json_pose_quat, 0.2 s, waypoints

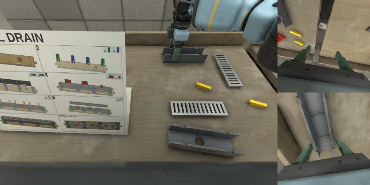R 684 -159 43, 0 0 -100, -100 1 0, 79. L 526 751 149, 42 0 -91, 0 100 0, 82. Base. Head 0 56. Camera 205 1 416, 56 0 -83, 0 -100 0
{"right": {"position": [0.684, -0.159, 0.043], "rotation": [0.001, -0.705, 0.709, 0.001], "gripper": 0.079}, "left": {"position": [0.526, 0.751, 0.149], "rotation": [0.212, 0.000, 0.977, 0.002], "gripper": 0.082}, "base": [0.000, 0.000, 0.000], "head": [0.001, 0.978]}

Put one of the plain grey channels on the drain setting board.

{"right": {"position": [0.684, -0.160, 0.032], "rotation": [0.002, -0.705, 0.709, 0.001], "gripper": 0.051}, "left": {"position": [0.526, 0.751, 0.150]}, "head": [-0.003, 0.978]}
